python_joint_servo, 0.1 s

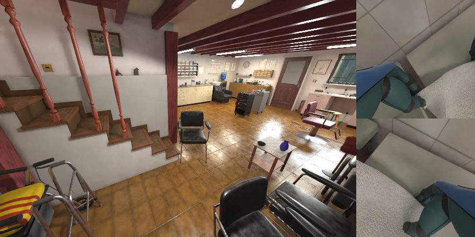R joints 93 11 -118 45 123 -51 62, 651 52 878, -44 26 -86, 84 -22 -49, 36, tips 16 23 124, 21 73 125, 4 74 125. L joints 73 48 -75 60 90 -65 29, 689 230 940, -40 -13 -91, -92 0 40, 2, tips 15 -34 125, 22 -51 126, 2 -52 126. Torso joints 655. Base. Camera -65 3058 1580, -43 -81 -39, -88 47 1
right.servo_j([1.621, 0.198, -2.065, 0.784, 2.149, -0.885, 1.088])
right.gripper.move(0.036)
right.move_thumb(0.016, 0.023, 0.124)
right.move_index(0.021, 0.073, 0.125)
right.move_middle(0.004, 0.074, 0.125)
left.servo_j([1.268, 0.842, -1.304, 1.041, 1.563, -1.136, 0.507])
left.gripper.move(0.002)
left.move_thumb(0.015, -0.034, 0.125)
left.move_index(0.022, -0.051, 0.126)
left.move_middle(0.002, -0.052, 0.126)
torso.move(0.655)
base.move(0.000, 0.000, 0.000)

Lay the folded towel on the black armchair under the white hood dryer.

right.servo_j([1.619, 0.200, -2.064, 0.779, 2.146, -0.900, 1.074])
right.gripper.move(0.030)
right.move_thumb(0.015, 0.026, 0.124)
right.move_index(0.021, 0.069, 0.125)
right.move_middle(0.004, 0.071, 0.125)
left.gripper.move(0.000)
left.move_thumb(0.019, -0.072, 0.108)
left.move_index(0.018, -0.026, 0.114)
left.move_middle(0.005, -0.040, 0.120)
